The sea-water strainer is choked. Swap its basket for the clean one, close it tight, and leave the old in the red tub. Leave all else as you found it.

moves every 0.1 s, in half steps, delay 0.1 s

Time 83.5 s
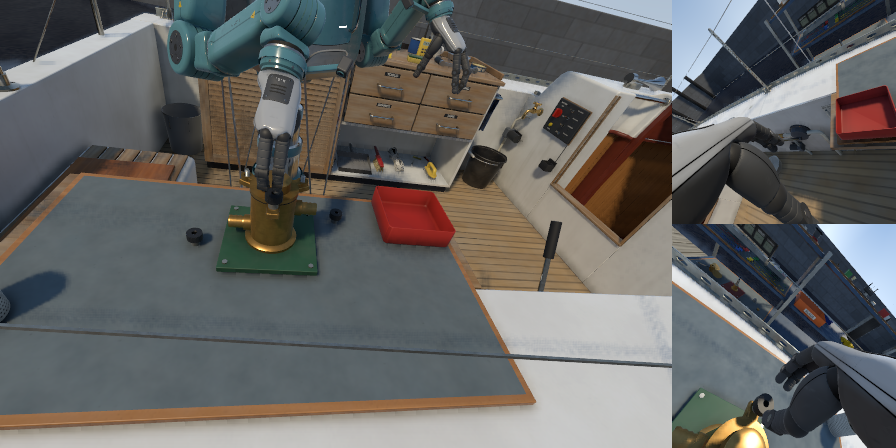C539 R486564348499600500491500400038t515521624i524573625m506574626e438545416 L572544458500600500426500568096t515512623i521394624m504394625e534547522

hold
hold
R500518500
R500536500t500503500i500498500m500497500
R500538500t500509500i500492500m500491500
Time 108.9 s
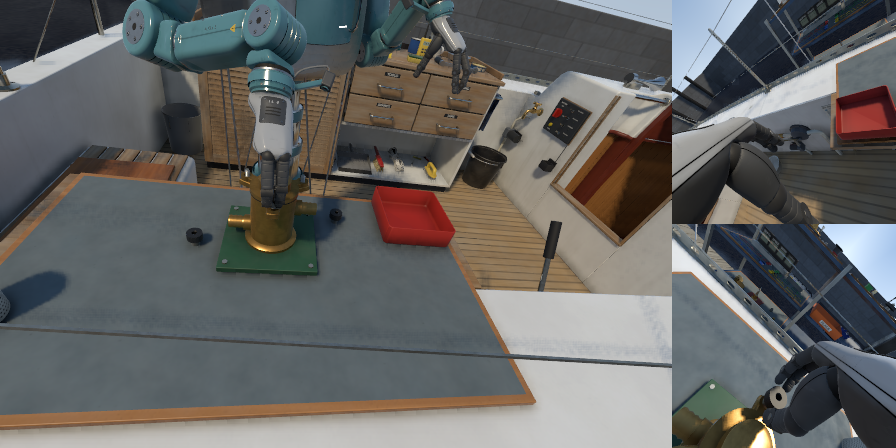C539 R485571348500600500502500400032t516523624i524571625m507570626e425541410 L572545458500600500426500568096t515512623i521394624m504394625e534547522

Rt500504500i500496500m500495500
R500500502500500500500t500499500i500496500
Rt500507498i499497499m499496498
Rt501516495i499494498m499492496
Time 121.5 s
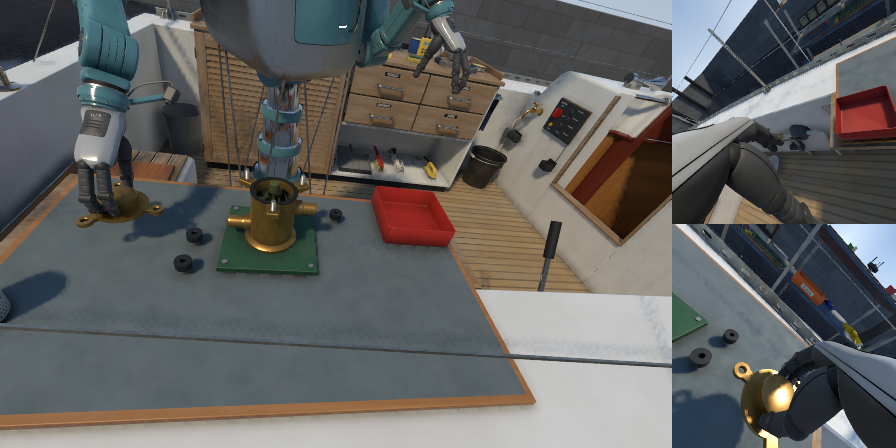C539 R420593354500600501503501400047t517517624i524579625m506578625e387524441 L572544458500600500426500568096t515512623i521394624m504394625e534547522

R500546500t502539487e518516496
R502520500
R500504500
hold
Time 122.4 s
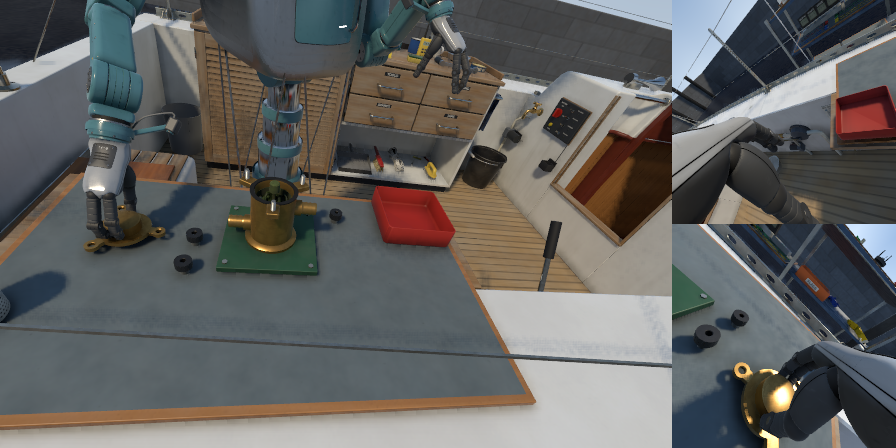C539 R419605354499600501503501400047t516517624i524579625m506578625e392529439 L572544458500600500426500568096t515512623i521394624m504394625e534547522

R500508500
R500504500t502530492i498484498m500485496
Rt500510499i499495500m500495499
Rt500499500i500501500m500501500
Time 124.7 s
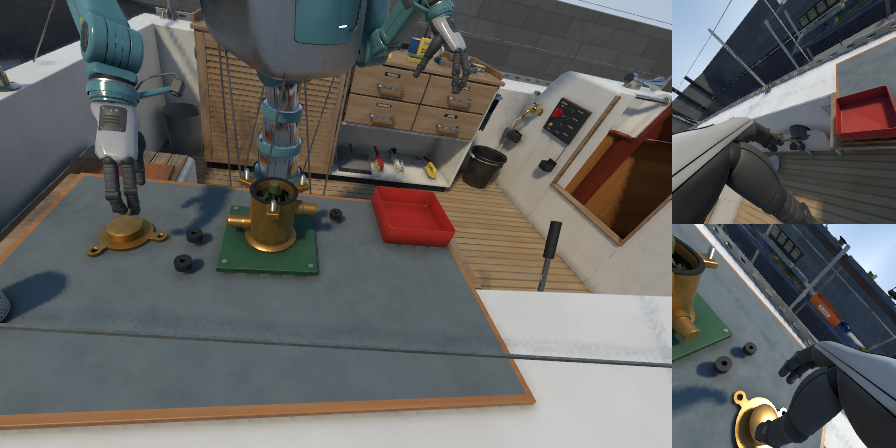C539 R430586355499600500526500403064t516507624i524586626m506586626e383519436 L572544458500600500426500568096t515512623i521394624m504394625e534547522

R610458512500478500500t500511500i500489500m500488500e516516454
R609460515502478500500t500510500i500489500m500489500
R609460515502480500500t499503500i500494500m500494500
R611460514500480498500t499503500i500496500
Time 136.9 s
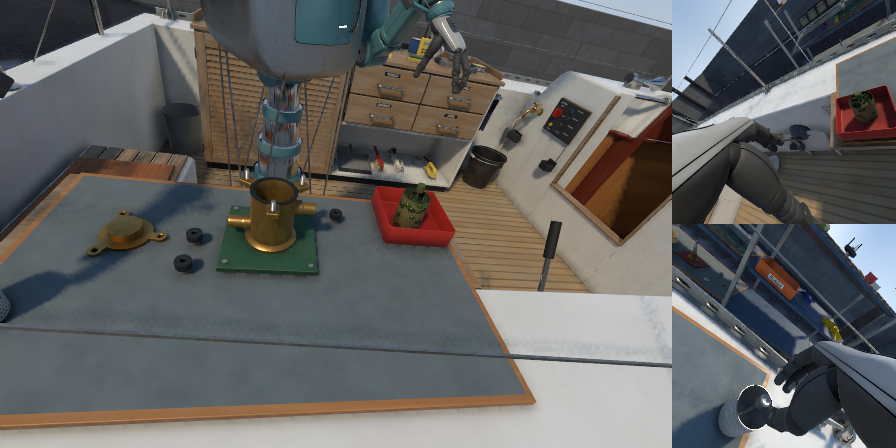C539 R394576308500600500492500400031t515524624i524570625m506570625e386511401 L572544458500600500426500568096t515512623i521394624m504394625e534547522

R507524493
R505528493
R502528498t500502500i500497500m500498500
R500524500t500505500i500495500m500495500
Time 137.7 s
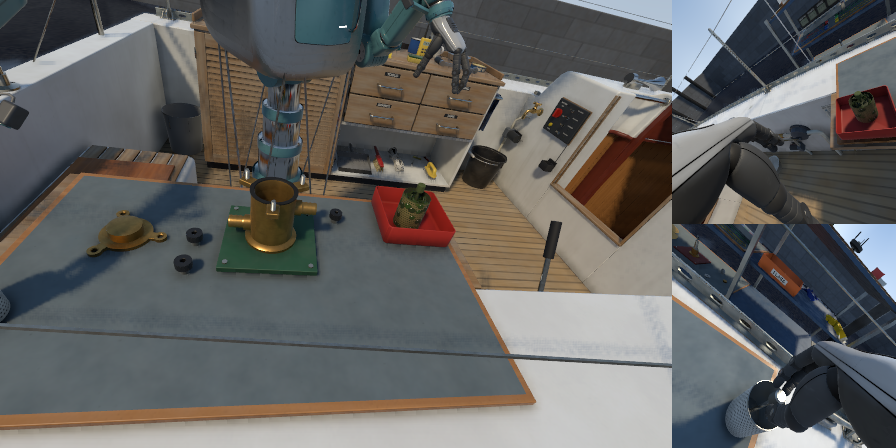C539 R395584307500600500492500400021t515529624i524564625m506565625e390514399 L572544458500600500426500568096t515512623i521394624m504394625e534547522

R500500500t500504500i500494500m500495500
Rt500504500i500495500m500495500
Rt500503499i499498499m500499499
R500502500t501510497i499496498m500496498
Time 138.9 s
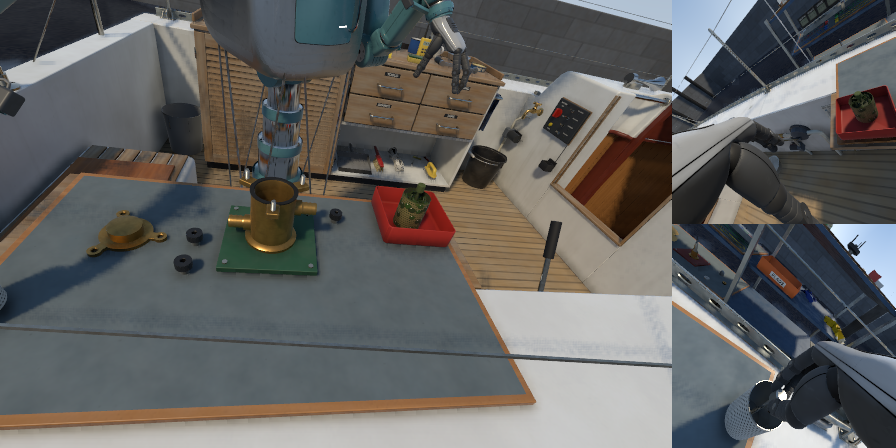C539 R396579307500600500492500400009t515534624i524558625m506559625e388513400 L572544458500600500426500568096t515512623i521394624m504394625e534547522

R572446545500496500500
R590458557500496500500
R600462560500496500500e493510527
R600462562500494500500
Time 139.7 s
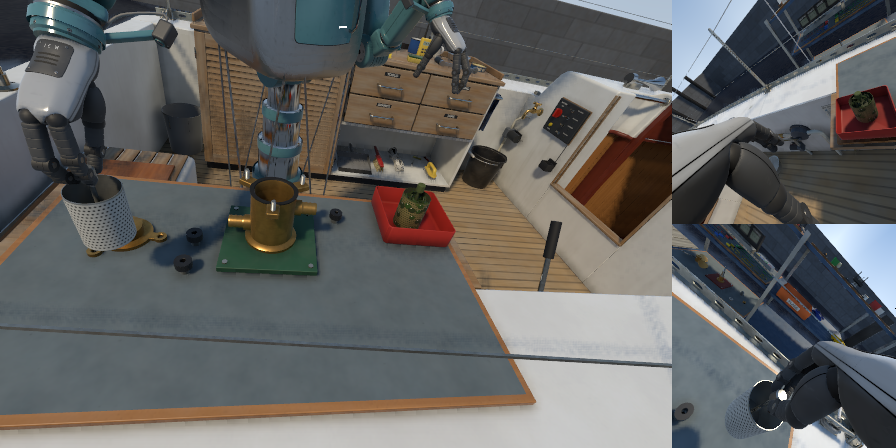C539 R434560331500600499499499400009t515534624i524558625m506559625e385516411 L572544458500600500426500568096t515512623i521394624m504394625e534547522

R600464562500472500500e507490473
R600464562500464500500t501518493m500490495
R600464562502460500500
R600462560502458500500
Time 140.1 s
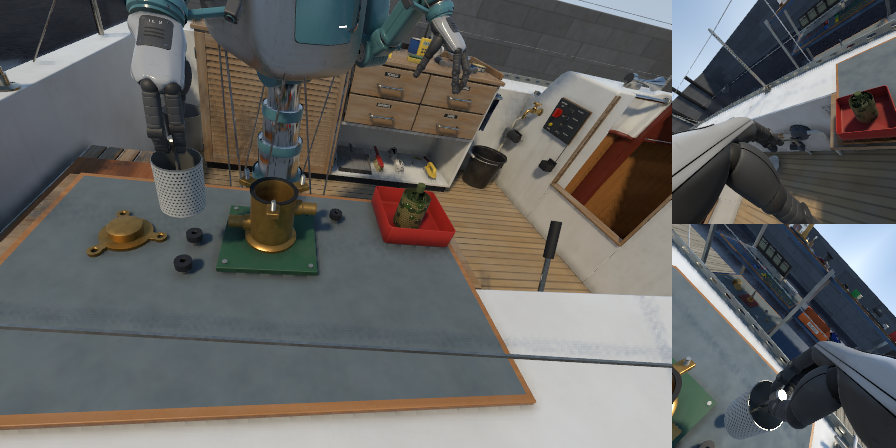C539 R455553344500600499521499402009t515534624i524557625m506559625e387515406 L572544458500600500426500568096t515512623i521394624m504394625e534547522

R598464560502458498500
R596466559502460498500
R583470552502464500500e537484441
R567480540500470500500e534488451
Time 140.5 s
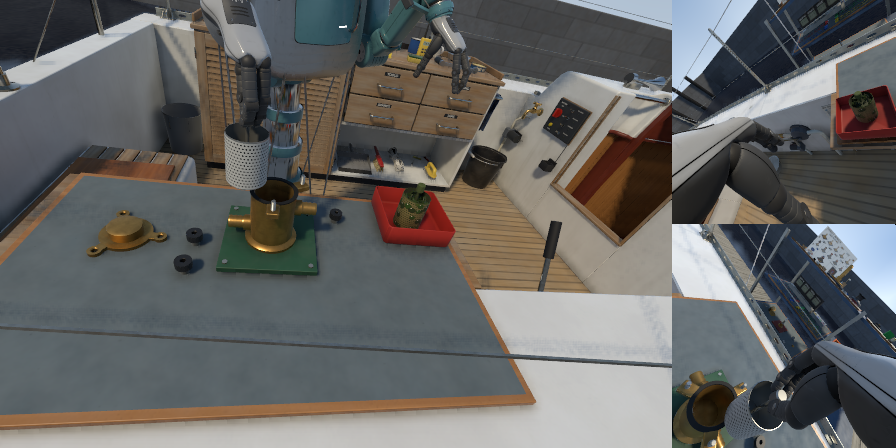C539 R476545357500600500548500413009t515534624i524557625m506558625e392513395 L572544458500600500426500568096t515512623i521394624m504394625e534547522

R543500525500482500500
R522514513
R509514505502498498500
hold
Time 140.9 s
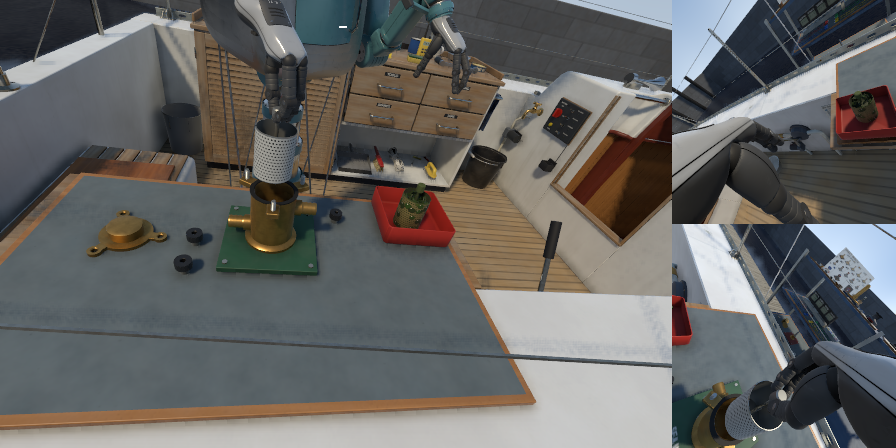C539 R484546362499600500558500418009t515534624i524557625m506558625e398513388 L572545458500600500426500568096t515512623i521394624m504394625e534547522

hold
hold
R500514504496500499500
R501528506494500497500
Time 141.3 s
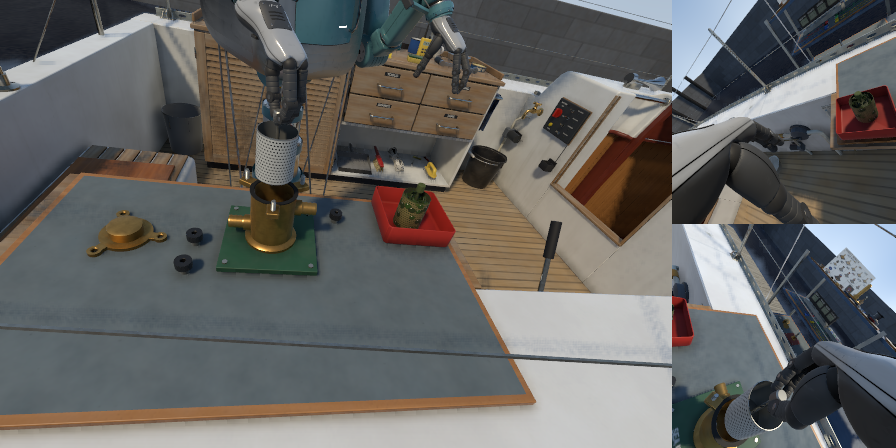C539 R484546362500600500558499419009t515534624i524557625m506558625e398513389 L572544458500600500426500568096t515512623i521394624m504394625e534547522

R501530506496500497500
R500528504
R500530500t500518494i498491497
R500536500
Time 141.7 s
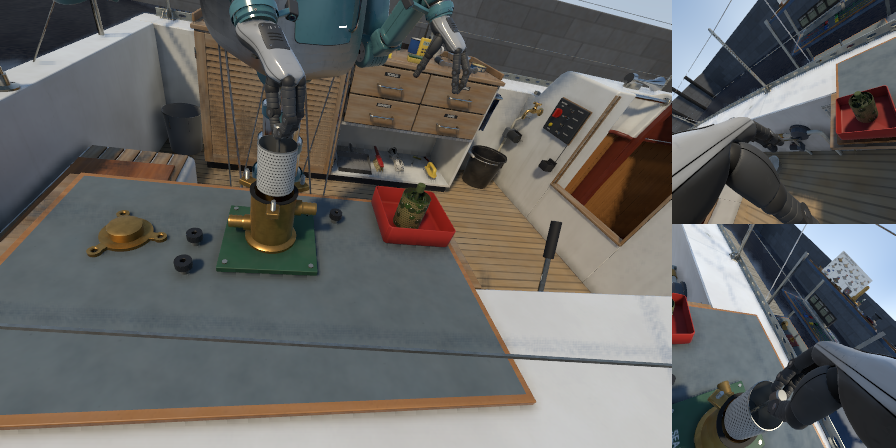C539 R484553363502600497558496419009t515534624i524557625m506558625e397516393 L572544458500600500426500568096t515512623i521394624m504394625e534547522

R500548500
R500558500
R500566500
R500566500
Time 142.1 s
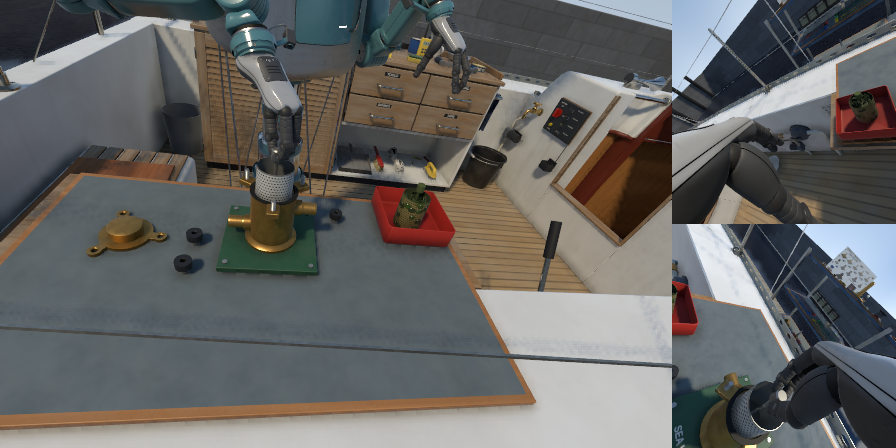C539 R484564363502600497558496419009t514534624i524557625m506558625e397519397 L572544458500600500426500568096t515512623i521394624m504394625e534547522

R500558502
R500546502
R500534500
R500522500t501514496i499494498m500493497
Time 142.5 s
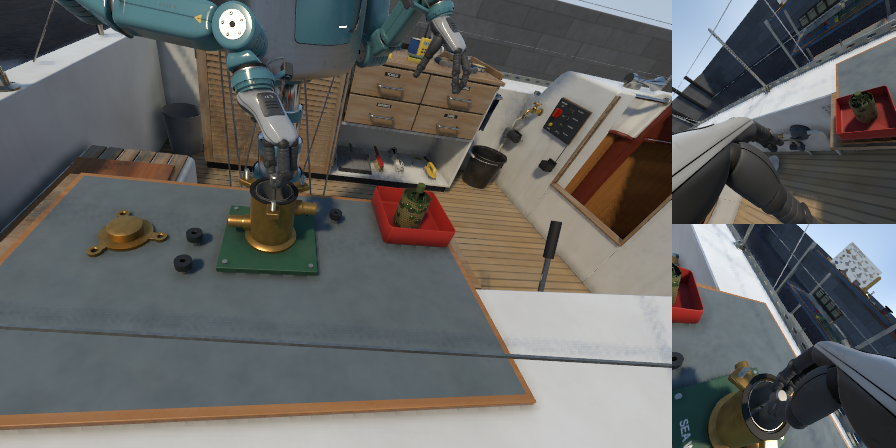C539 R484576363502600497558496419009t514534624i524557625m506559625e398524401 L572544458500600500426500568096t515512623i521394624m504394625e534547522

R500512500t500505499i500498499m500497499
Rt500499500i500501500m500501500
Rt500499500i500501500m500501500
Rt500498500i499502500m500502500
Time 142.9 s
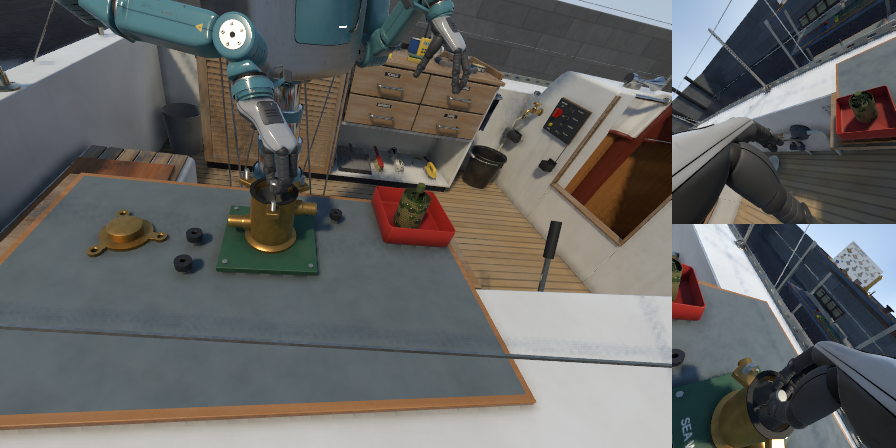C539 R484578363502600497558496419012t514532624i524558625m506560625e398525403 L572544458500600500426500568096t515512623i521394624m504394625e534547522

Rt500498500i499502500m500502500
Rt500494500i500507500m500506500
Rt501492500i500510500m500509500
Rt501494500m500507500
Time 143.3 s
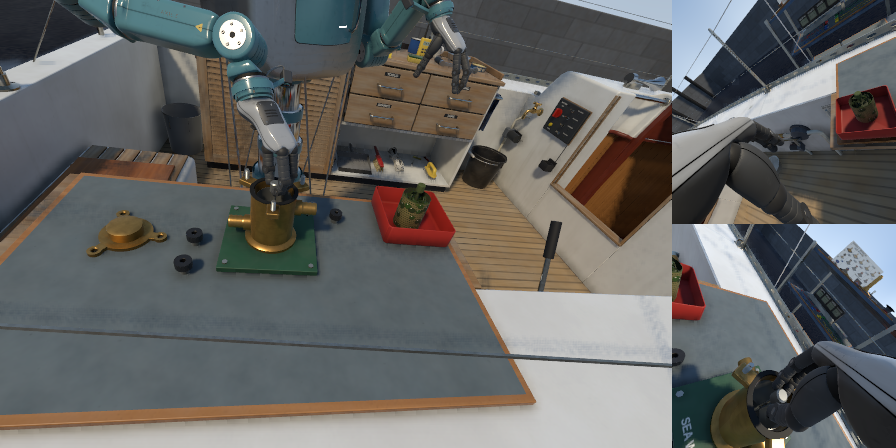C539 R484578363502600497558496419021t514528624i523563625m506565626e398525403 L572544458500600500426500568096t515512623i521394624m504394625e534547522

hold
hold
hold
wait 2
R500482500
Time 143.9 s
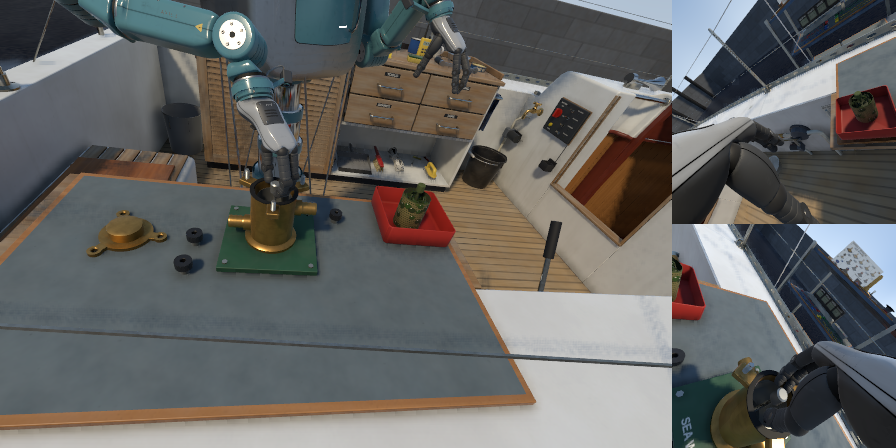C539 R484578363502600497558496419031t515523624i523570625m506570626e398525403 L572544458500600500426500568096t515512623i521394624m504394625e534547522

R498464500
R490446499e483470478
R475440497t500498500i500503500m500503500
R448460490500502502500t500492500i500508500m500508500
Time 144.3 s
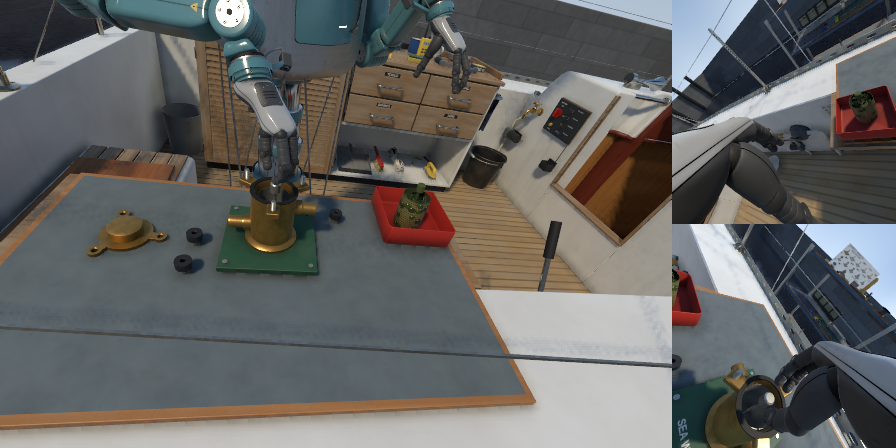C539 R483569363502600497558496419032t515523624i523570626m506570626e396522400 L572544458500600500426500568096t515512623i521394624m504394625e534547522

R422492488502504502500t500487500i500513500m500513500
R404520486504506501500t500483500i500516500m500516500
R393536483504506501500
R389542482502508502500
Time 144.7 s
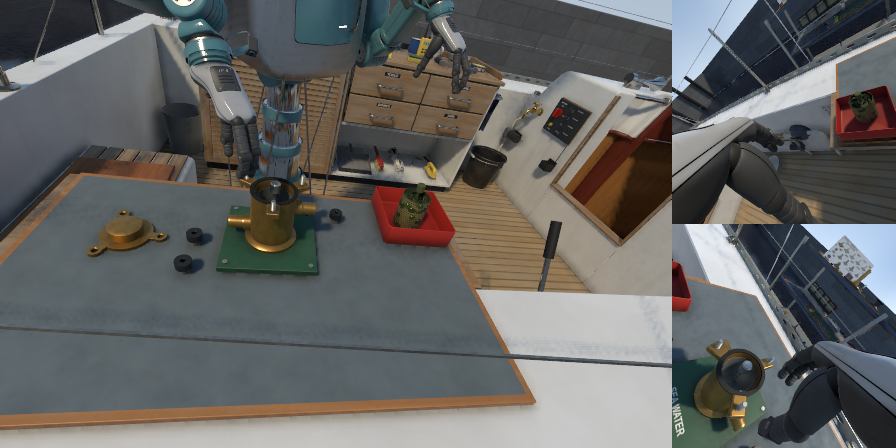C539 R465569360501600499555498417062t515509624i523586626m506586626e384509403 L572544458500600500426500568096t515512623i521394624m504394625e534547522

R387544482502512504500
R387544484500518502500
R389544484500522502500
R391548485500526502500
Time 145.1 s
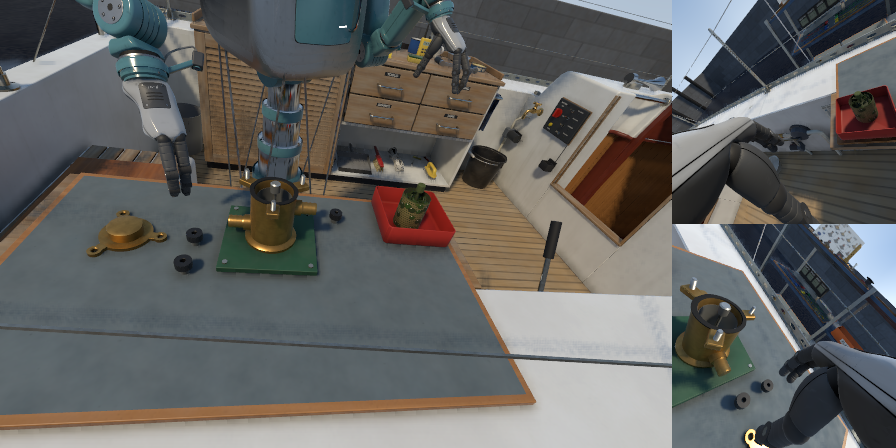C539 R441578356501600500546500411070t515504624i523589626m506589626e375502415 L572545458500600500426500568096t515512623i521394624m504394625e534547522

R397556485500530500500
R420568488498542500500
R447574493498550500500
R475562497500542502500
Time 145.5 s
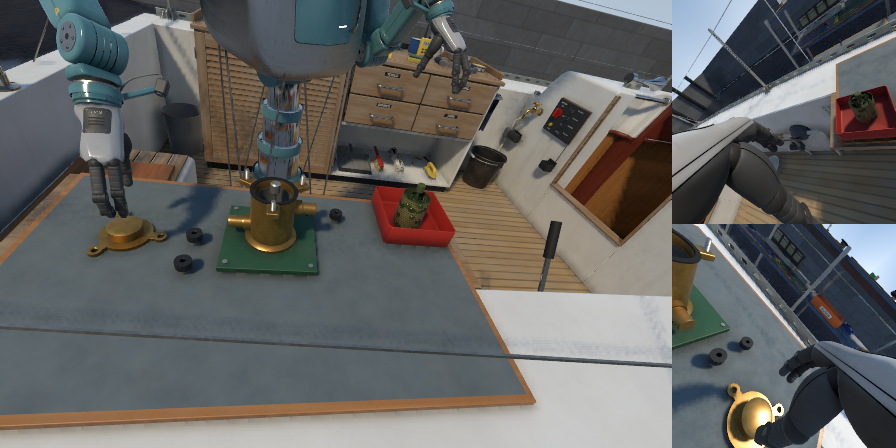C539 R422591353501600500521499402070t515504624i523589626m506589626e375507426 L571544458500600500426500568096t515512623i521394624m504394625e534547522

R494544499500530502500e537554522
R500522500500516500500e521528509
R500508502
hold
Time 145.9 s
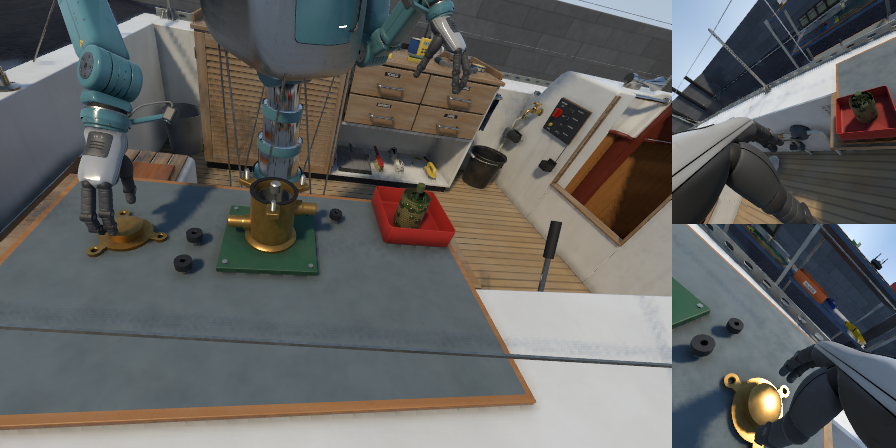C539 R419599353500600500503500400070t515504624i523589626m506589626e382519433 L572544458500600500426500568096t515512623i521394624m504394625e534547522

R502500500
R502502500
R502512500
R502524500500502500500
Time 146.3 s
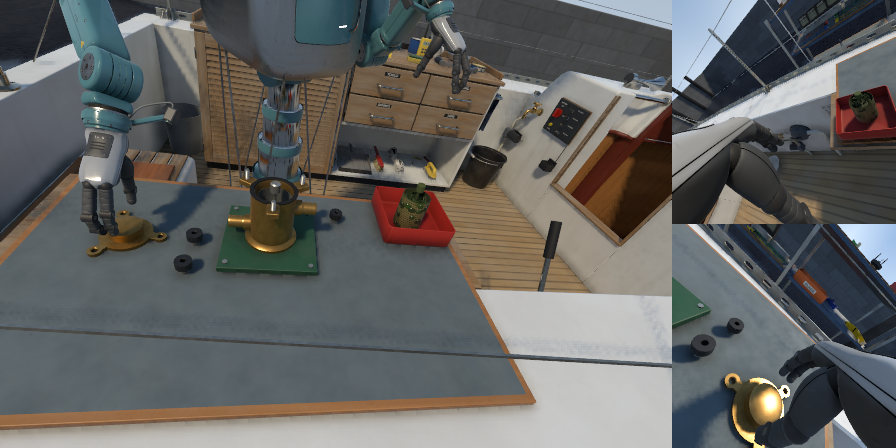C539 R420599353500600500503500400070t515504624i523589626m506589626e383519433 L572544458500600500426500568096t515512623i521394624m504394625e534547522

R502528500
R500526500
R500524500
R500520500
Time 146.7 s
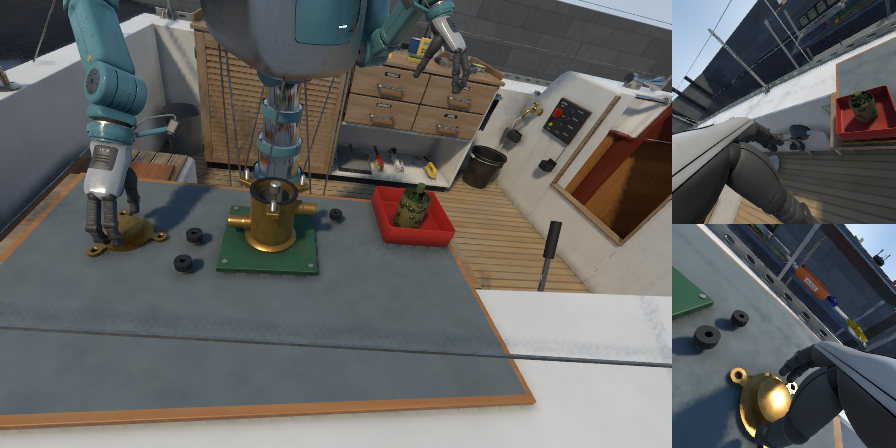C539 R420605353500600500502500400070t515504624i523589626m506589626e385523433 L572544458500600500426500568096t515512623i521394624m504394625e534547522

R500512500
hold
hold
Rt501504500i500498500m500497500
Rt501510500i500492500m500492500
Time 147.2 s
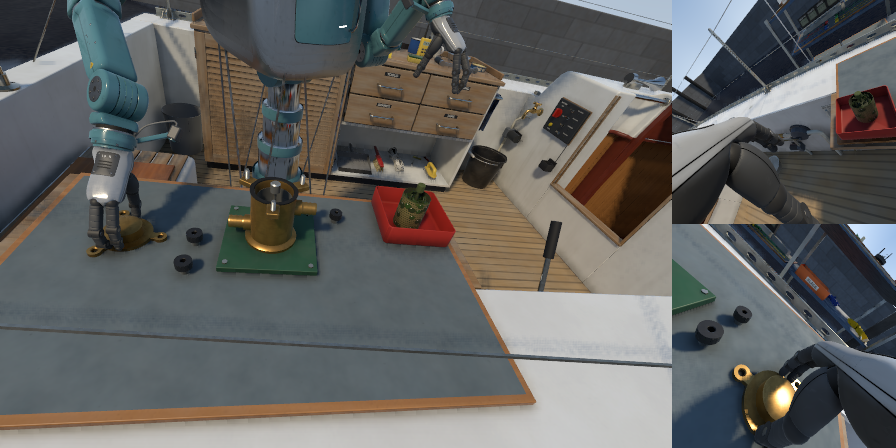C539 R420607353500600500502500400070t515504624i523589626m506589626e387524433 L572544458500600500426500568096t515512623i521394624m504394625e534547522

Rt500513500i500489500m500488500
Rt500512500i500489500m500488500
Rt500499500i500501500m500500499
Rt501513498i500496499m500496498
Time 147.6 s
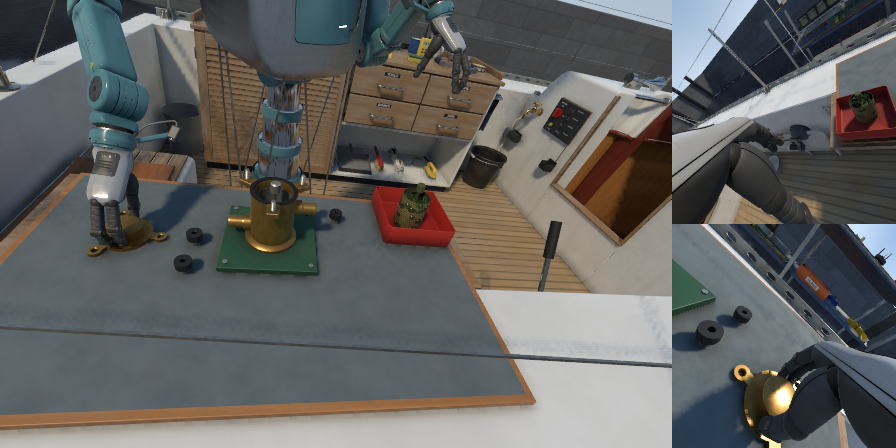C539 R420607353500600500502500400052t515513625i524580626m506580625e387524433 L572544458500600500426500568096t515512623i521394624m504394625e534547522

Rt502528494i499489498m500489496
Rt503538490i499483497m500483496
hold
Rt503539488i498479496m499480495
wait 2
Ri498481496
R500496498
R500478498
R502454500
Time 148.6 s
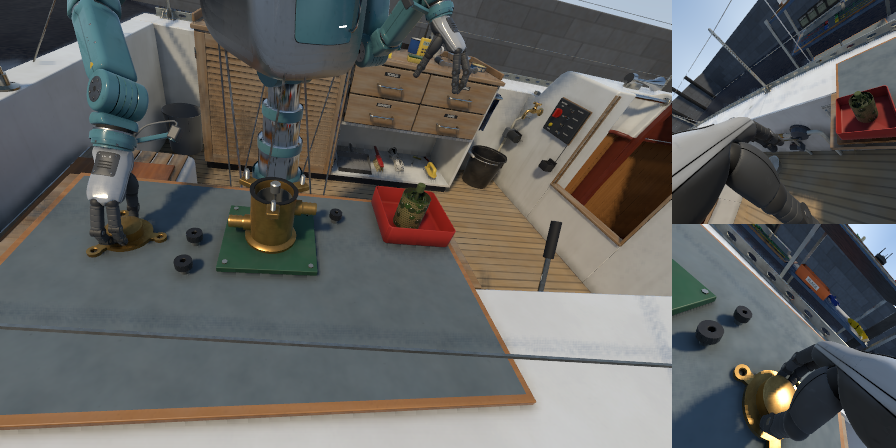C539 R420607353500600500502500400047t515516624i524578625m505578625e387524433 L572544458500600500426500568096t515512623i521394624m504394625e534547522

R508422503
R521394503e466456498
R539386505e470462490
R555392507e484478484
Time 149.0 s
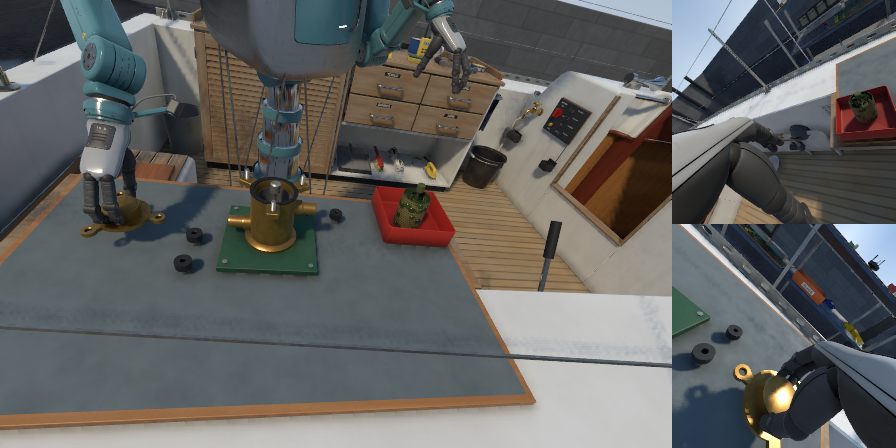C539 R422592354500600500502500400047t515516624i525578625m505578625e381518434 L572544458500600500426500568096t515512623i521394624m504394625e534547522

R576408511500496500500e501498474
R592424513500492500500e515514458
R605444515500492500500e530530446
R613458514500490500500e542538436
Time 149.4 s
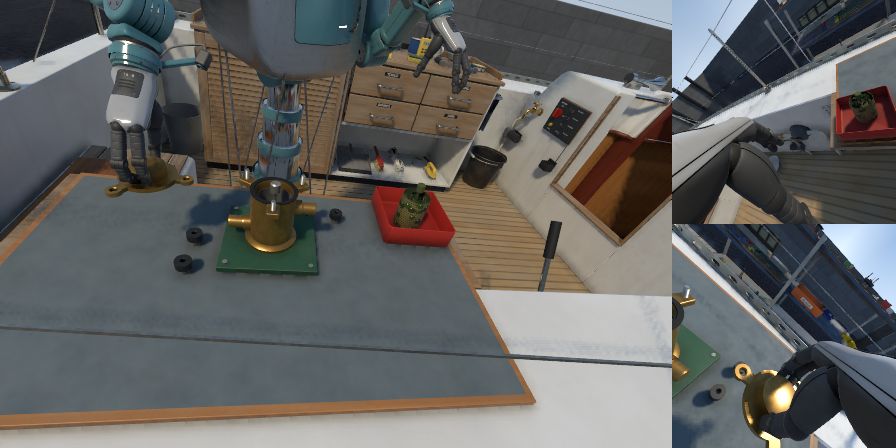C539 R437573356500600500505500400047t515516624i525578625m505578625e381516428 L572544458500600500426500568096t515512623i521394624m504394625e534547522

R617466514500474500500e541526428
R617470516500454500500e534508421
R615474516500446500500e534500419
R611478516500446500500t504538488i497481496
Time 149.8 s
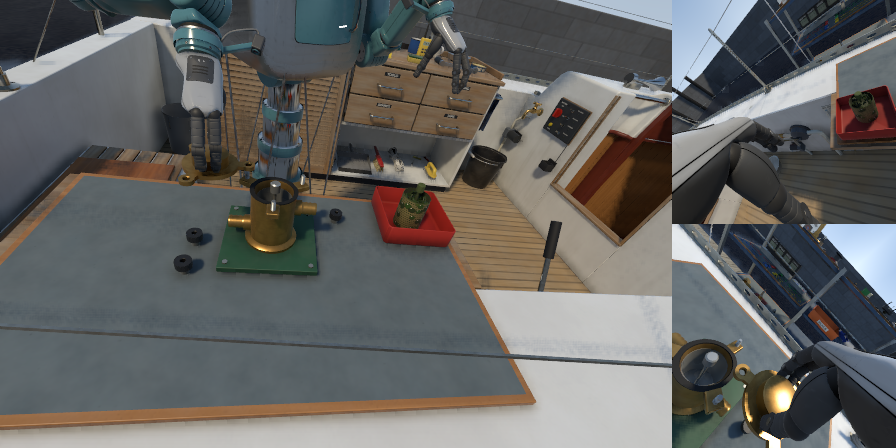C539 R462565359499600500524500403047t515516624i525578625m505578625e389522413 L572544458500600500426500568096t515512623i521394624m504394625e534547522

R594492512502452498500
R572510509502462498500
R541524507500478498500
R519528504500492498500
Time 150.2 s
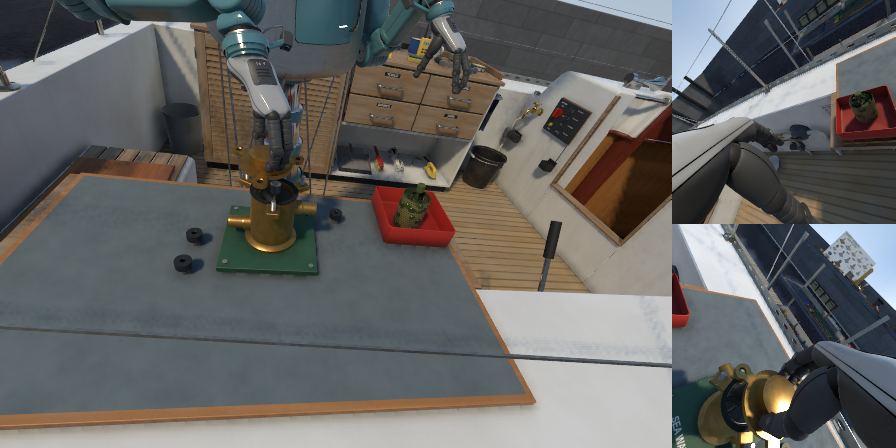C539 R482564362499600500555500417047t516516624i524578625m505578625e398523400 L572545458500600500426500568096t515512623i521394624m504394625e534547522

R504520501
hold
hold
hold
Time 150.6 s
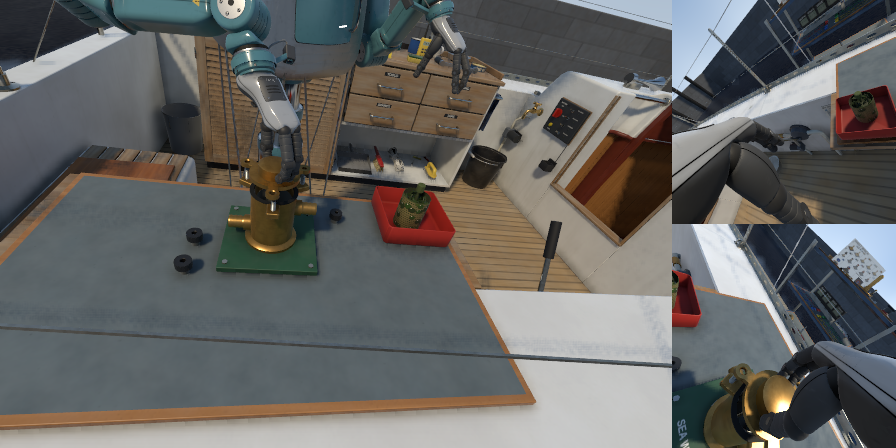C539 R484569362500600500558500419047t516516624i524578625m505578625e399524401 L572544458500600500426500568096t515512623i521394624m504394625e534547522

R502500500500498500500t503539487i498480496m501481494
R502504502500496502500
R502506502500496502500
R502508502500496500500
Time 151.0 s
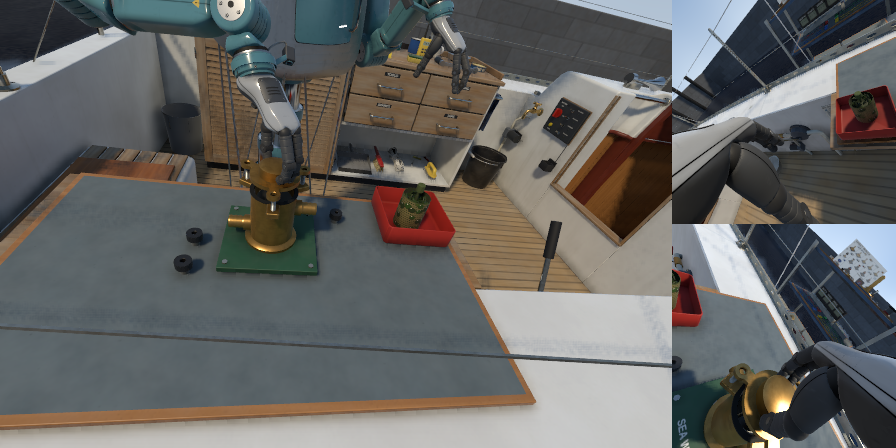C539 R484569362499600500559500419047t516516624i524578625m506578625e399524401 L572544458500600500426500568096t515512623i521394624m504394625e534547522

R500508502500496500500t502538488m500481495
R500508502
R500508502
R500508500t502536489i497481496m500482495
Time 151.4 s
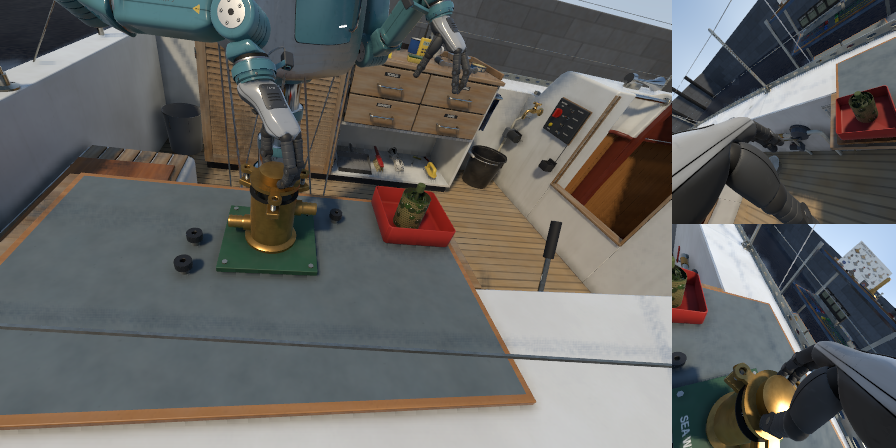C539 R484572362499600500561501421047t516516624i524578625m506578625e399525401 L572544458500600500426500568096t515512623i521394624m504394625e534547522

R500510500
R500508500i497482497
R500508500
R500508500
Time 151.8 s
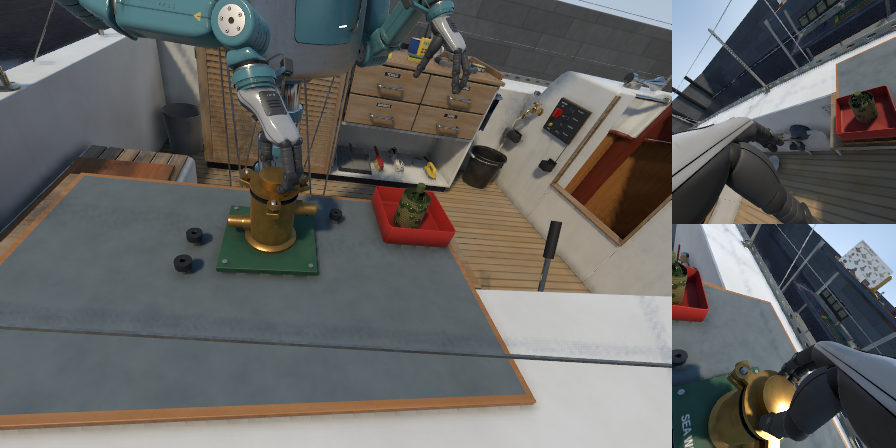C539 R484574362499600500561501421047t516516624i524578625m506578625e399525402 L572544458500600500426500568096t515512623i521394624m504394625e534547522

R500508500i498481496
R500506500
R500506502
hold
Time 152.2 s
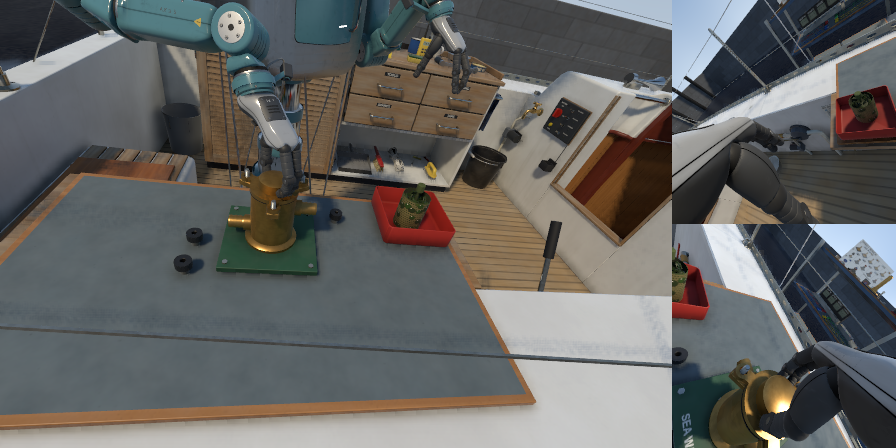C539 R484576362499600500561500421047t516516624i523578625m506578625e399526403 L572544458500600500426500568096t515512623i521394624m504394625e534546522

R500498500
hold
R500498500
hold
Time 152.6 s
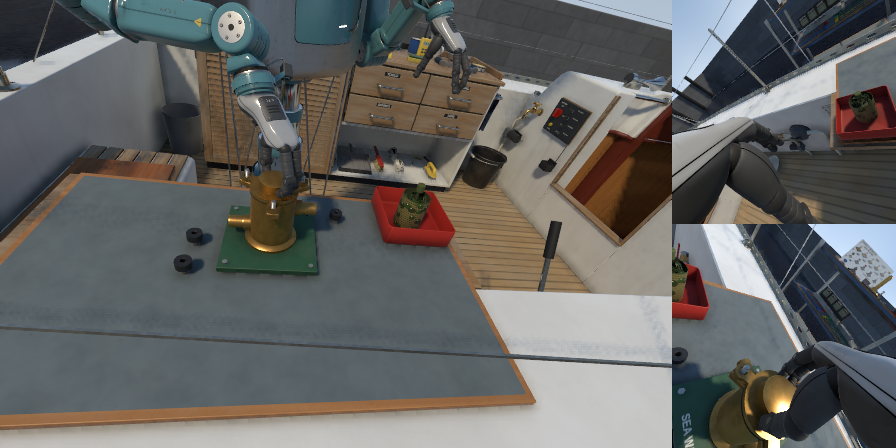C539 R484576362499600500561500421047t516516624i524578625m506578625e400526403 L572545458500600500426500568096t515512623i521394624m504394625e534547522

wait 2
R500500500t501526494i499487498m501487497
Rt500508499i500496499m500496499
Rt500499500i500501500m500501500
R500500502t500499500i499501500m500501500
Rt500499500i499502500m500502500
Rt500499500i500502500m500502500
Rt500493499i500506500m500506500
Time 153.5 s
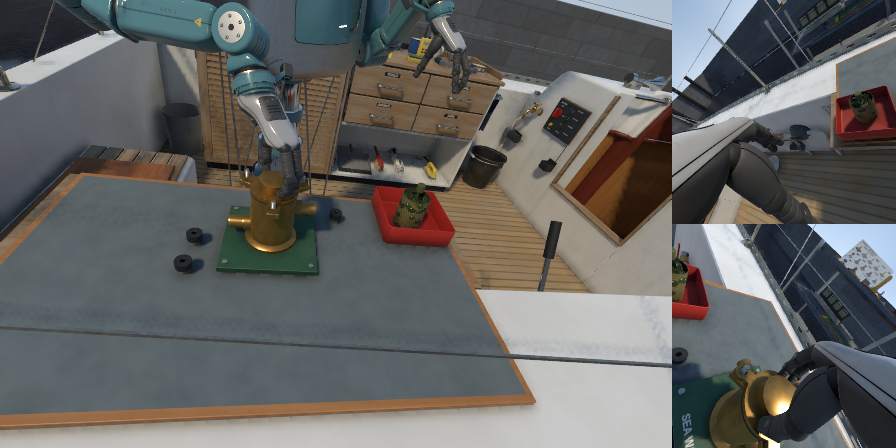C539 R484576362499600500561500421053t516513624i523581625m506581625e400526403 L572544458500600500426500568096t515512623i521394624m504394625e534546522

Rt500493500i500508500m500508500
Rt500496500i500505500m501505500
Ri501500500m501500500
Rt500497500i500501500m500501500
Ri500502500
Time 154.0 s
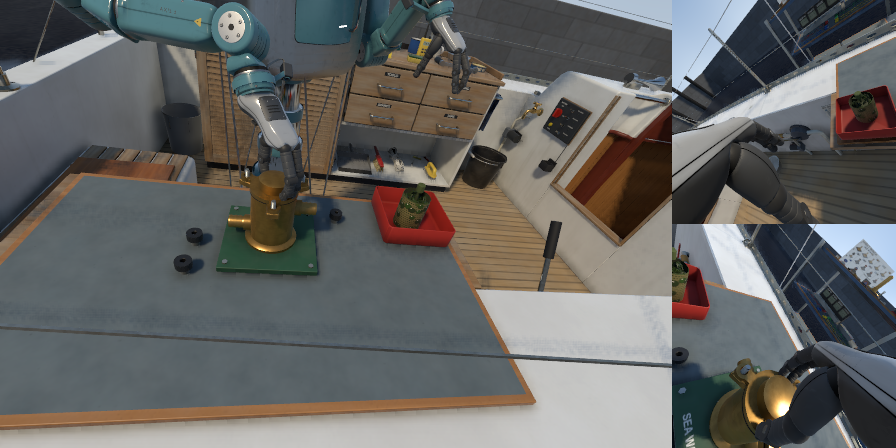C539 R484576363499600500561500421065t516507624i524587625m507587626e399526403 L572544458500600500426500568096t515512623i521394624m504394625e534547522

Rm500502500
hold
R500496500
R500480500
R502468502500498500500
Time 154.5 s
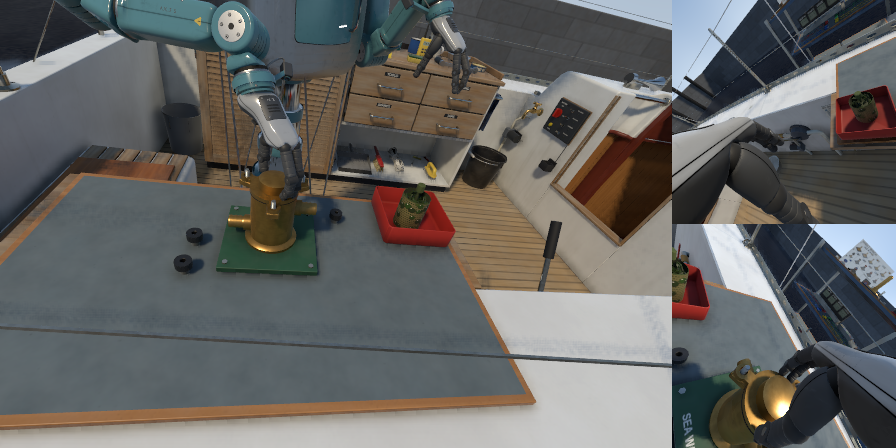C539 R484575363499600500561501421070t516504624i524589625m506589626e399526403 L572544458500600500426500568096t515512623i521394624m504394625e534547522

R513468508500492500500
R531480520500482500500t500504500i500497500m500497500
R555502537500466500500t500510500i500491500m500491500
R575522551500454500500t500513500i500488500m500488500
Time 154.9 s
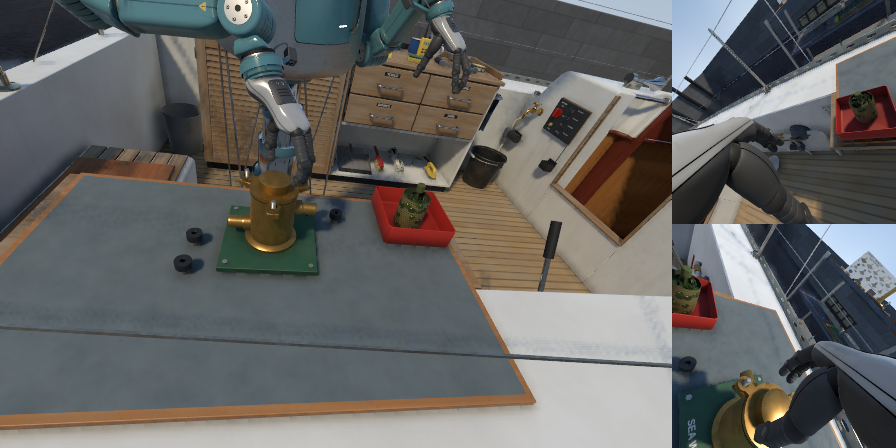C539 R489570366499600500569500427066t516506624i524588625m506587626e400525400 L572544458500600500426500568096t515512623i521394624m504394625e534546522

R586532560502458498500t499512500i500488500m500488500
R588538562502468498500t500505500i500498500m500498499
R582554558500480498500t501517497i499492499m500492498
R571572550500490500500t500501500i500497500m500497500
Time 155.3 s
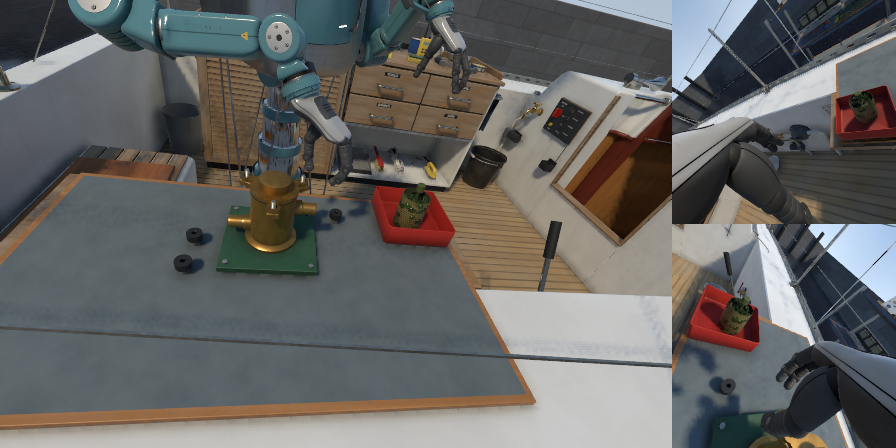C539 R507577378500600500586500449043t515519624i524577625m506577625e412531398 L572544458500600500426500568096t515512623i521394624m504394625e534547522

R549582534t500506499i500494499m500495499
R529580521t499495501i500501500m500501501
R513562508500500498500
R504542503
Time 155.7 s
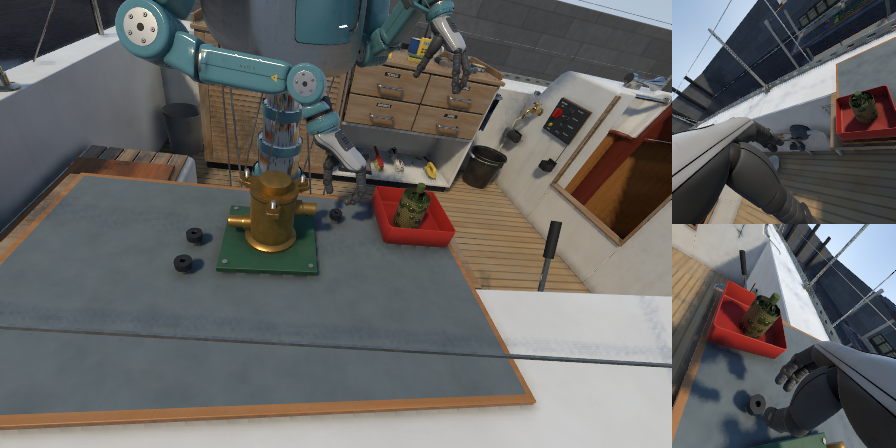C539 R517594385499600500587501451034t515523624i523572625m506572625e423539405 L572544458500600500426500568096t515512623i521394624m504394625e534547522

R500520500
Rt500499500
hold
hold
R500516500
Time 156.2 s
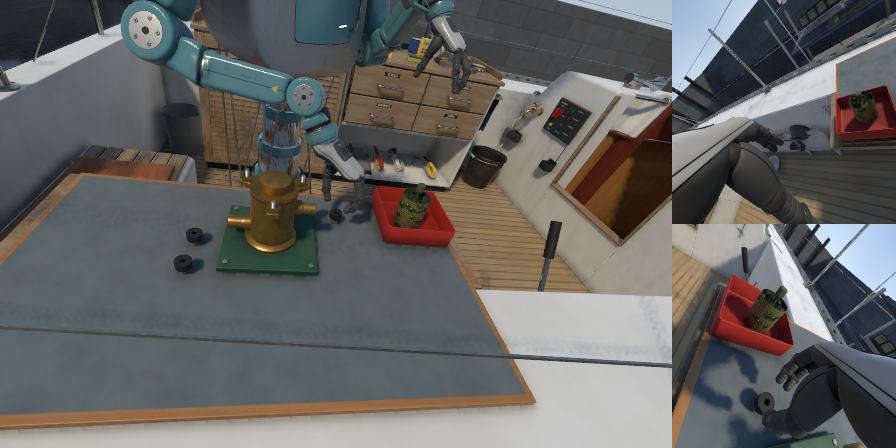C539 R517598385500600500587500451037t515521624i523573625m506573625e424540407 L572544458500600500426500568096t515512623i521394624m504394625e534546522

R500532500t500502500i500498500m500497500
R500536500t500508500i500493500m500491500
R500530500t500505500i501494500m500495500
R500518500t501506499i500498500m500498499
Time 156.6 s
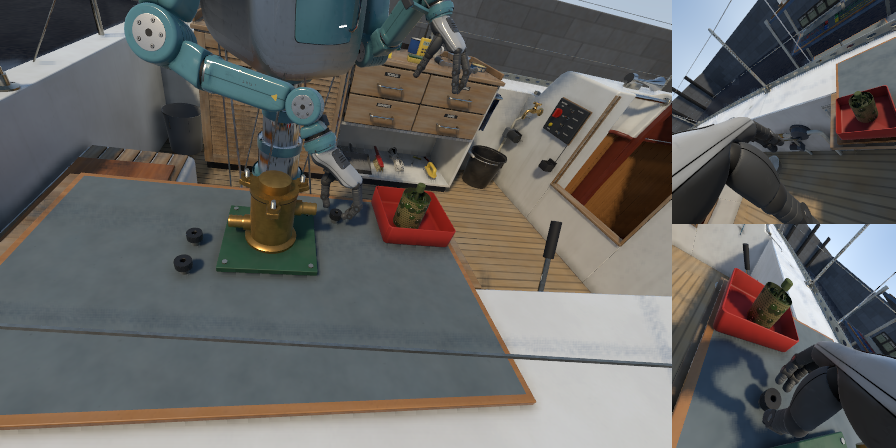C539 R517603385500600500587500451032t515523624i523571625m506570626e425541408 L572544458500600500426500568096t515512623i521394624m504394625e534547522

Rt500500501i500499500m500498500
Rt500503500i500496500m500495500
R500500500
Rt500502500i500496500
